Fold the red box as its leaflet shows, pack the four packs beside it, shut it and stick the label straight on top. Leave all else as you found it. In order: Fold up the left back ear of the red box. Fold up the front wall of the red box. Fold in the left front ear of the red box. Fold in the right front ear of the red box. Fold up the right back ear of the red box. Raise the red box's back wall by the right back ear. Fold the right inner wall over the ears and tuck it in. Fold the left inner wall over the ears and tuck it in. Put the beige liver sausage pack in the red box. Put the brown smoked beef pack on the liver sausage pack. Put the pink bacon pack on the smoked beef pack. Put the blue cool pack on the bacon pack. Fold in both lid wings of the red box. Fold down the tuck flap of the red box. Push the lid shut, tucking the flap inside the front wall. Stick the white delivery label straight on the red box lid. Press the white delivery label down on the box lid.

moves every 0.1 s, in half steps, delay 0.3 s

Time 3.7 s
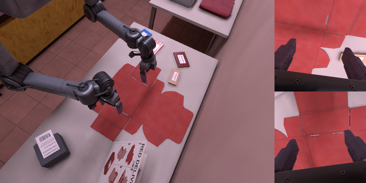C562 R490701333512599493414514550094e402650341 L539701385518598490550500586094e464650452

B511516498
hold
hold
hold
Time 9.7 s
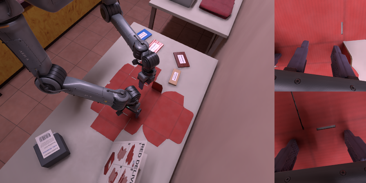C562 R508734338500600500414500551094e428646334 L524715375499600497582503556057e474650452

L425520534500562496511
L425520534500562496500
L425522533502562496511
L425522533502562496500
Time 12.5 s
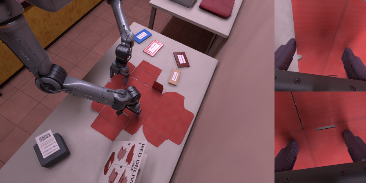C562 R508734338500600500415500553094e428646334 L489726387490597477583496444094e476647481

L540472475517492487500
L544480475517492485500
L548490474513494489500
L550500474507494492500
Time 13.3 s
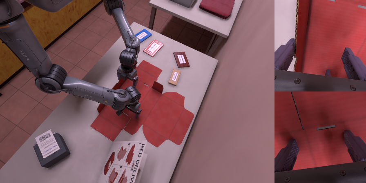C562 R508734338500600500415500553094e428646334 L505719378503600498586496448094e480650462

L541530493
L534532497
L520522501
L514514505500500496500
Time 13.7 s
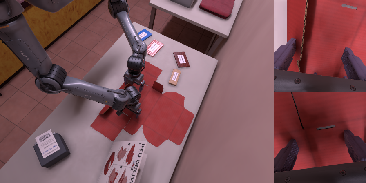C562 R508734338500600500415500553094e428646334 L514723374503600498586496449094e487649456

hold
hold
hold
hold
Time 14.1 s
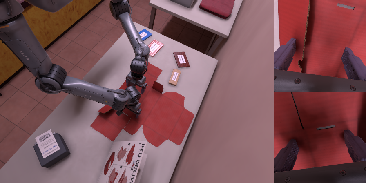C562 R508734338500600500415500553094e428646334 L515725373501600498586498449094e488648454

hold
hold
hold
hold
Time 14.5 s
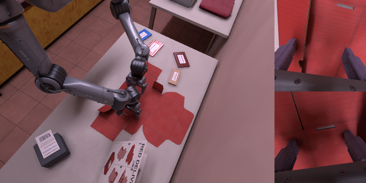C562 R508734338500600500415500553094e428646334 L516725373501600498586498449094e488648454

hold
hold
hold
L494474524
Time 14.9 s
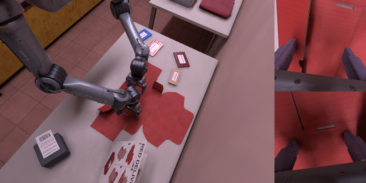C562 R508734338500600500415500553094e428646334 L516725373502600498586497449094e488648454

L479444543500502496500
L470432550500504496500
L470436550498502496491
L475458562498502494500
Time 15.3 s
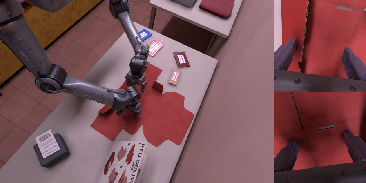C562 R508734338500600500415500553094e428646334 L513720377502600498586497449094e483649458

L478484577497502492482
L481498587495500490500
L481506589495500490490
L481508589495500490500
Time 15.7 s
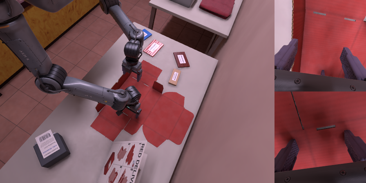C562 R508734338500600500415500553094e428646334 L508710390507600496585492447076e472649472

L483508587493500489490
L481510587493500489500
L481510591495500490491
L481510591495500492500e586412563
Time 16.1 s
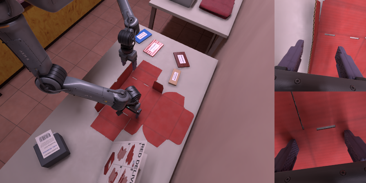C562 R508734338500600500415500553094e428646334 L504711408515598491584482448056e488638499

L481510587495500492500e553430546
L488506555496500494500
L497502520
L500500502
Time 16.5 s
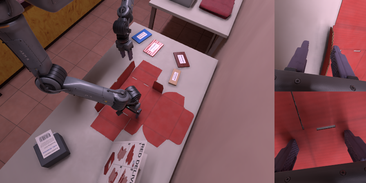C562 R508734338500600500415500553094e428646334 L501713425522597487582475449047e505623511

hold
L500506502
L508534497
L517564491
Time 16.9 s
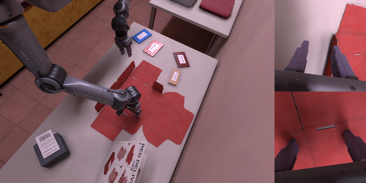C562 R508734338500600500415500553094e428646334 L500714430524596486582472449047e508618514

L521572488
L527562484
L534538474500500502500
L541514465502500504500
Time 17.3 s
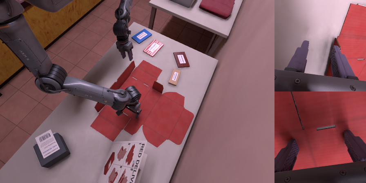C562 R508734338500600500415500553094e428646334 L503725427524596486582472449047e506623510

L537500459504500504500
L524492452506500506500
L504484450507500511500
L490476451507500513500
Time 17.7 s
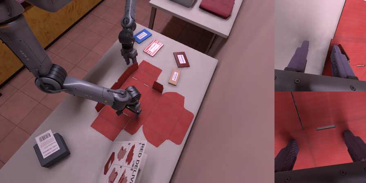C562 R508734338500600500415500553094e428646334 L511730421522597486582474449046e506627506

L473472458509500515500
L463470461511500517500
L457472463511500517500
L455476463511500515492
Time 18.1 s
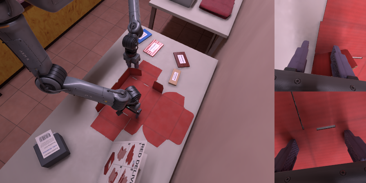C562 R508734338500600500415500553094e428646334 L510725409513599492584485448046e500637494

L461488461507500511500
L469498460503500508472
L486504469
L498506476
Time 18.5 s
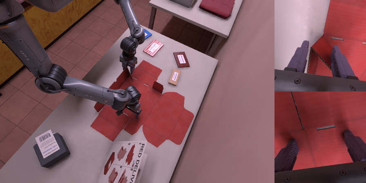C562 R508734338500600500415500553094e428646334 L502720400502600499585498448045e484646479

L503504490502500500497
L500502498
L498502502500500500500
L498502502500500500492
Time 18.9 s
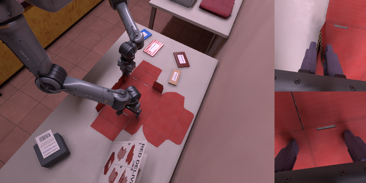C562 R508734338500600500415500553094e428646334 L500721395500600500585500448016e483648473

hold
L498500506
hold
hold
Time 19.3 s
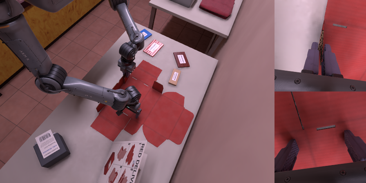C562 R508734338500600500415500552094e428646334 L501721394501600500585500448012e484648473

L498500506500502502506
hold
hold
hold
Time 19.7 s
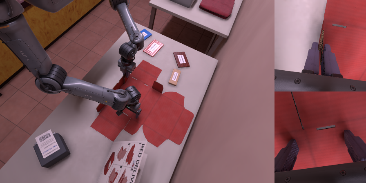C562 R508734338500600500415500552094e428646334 L501721394501600500586499448012e484648473

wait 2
L498500506500502502518
hold
L498502504
hold
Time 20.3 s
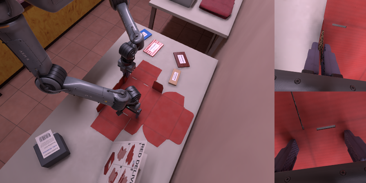C562 R508734338500600500415500552094e428646334 L501721394501600500585499448018e484648473

L500494502502500500520
L506480500
R485502507 L510460495500500500536
R475468508 L517438491e383508433
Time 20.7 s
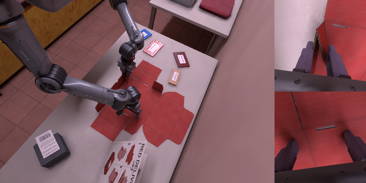C562 R508734338500600500415500552094e428646334 L501721395500600500585500447036e483648472

R468436504500500500500 L524446476e401502426
R460424499 L538478451e492500443
R456430503 L555506436
R445438506 L549526439
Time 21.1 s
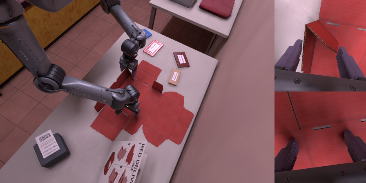C562 R505729339500600500414500552094e422648337 L503711393500600500585500448080e464650460

R429450507 L529548456
R423458506498502500500 L512574479
R423470506494502496487 L504588496
R421488506493500491500 L502586504
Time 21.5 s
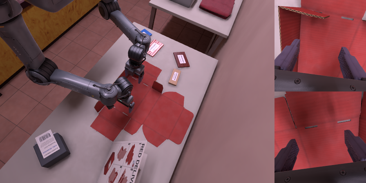C562 R494715340500600500415500552094e409650352 L513714380500600500585500447080e481649454

R419502504491500487475 L498572500
R423508504493500487500e383458377 L498550500
R427510507493500487464e400440366 L500530500
R433510511493500487500e426430362 L500524504
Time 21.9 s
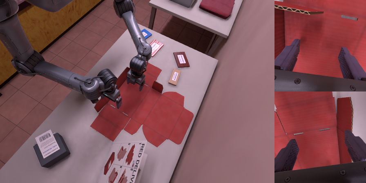C562 R477710342506600496415507552094e388647347 L514731379500600501585500447080e495647456

R435510507493498487482e460424359
R439508507495498488500e492424367
R439508505495500488500
R440508503495502490500
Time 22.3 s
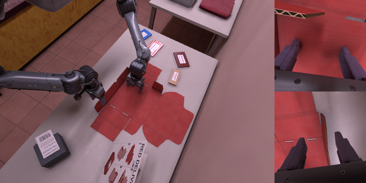C562 R461712344515598490416518551051e372632316 L515734378500600500585500447081e496646456

R456504501496502494500
R482500501498500498500
hold
hold
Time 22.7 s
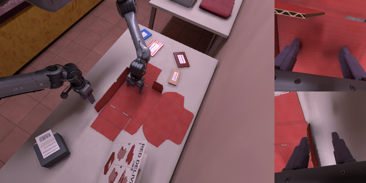C562 R449714345523596486418527550046e374621299 L515734378500600500585500447081e496646456

R509534493
R515568487
R521572486
R527560482
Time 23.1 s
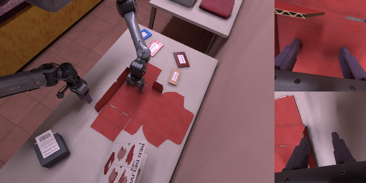C562 R448714345523596486418527550046e375622300 L515734378500600500585500447081e496646456

R540536477502500502500
R550514478
R557500486502500504500
R556492498503500508500
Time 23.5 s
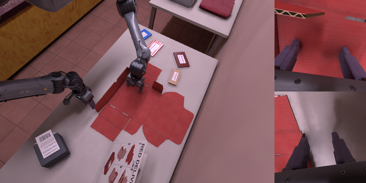C562 R453729342523596486418527550046e379629305 L515734378500600500585500447081e496646456

R551482516507500511500
R542476531509498513500
R529472542509498515500
R522470548509500515500
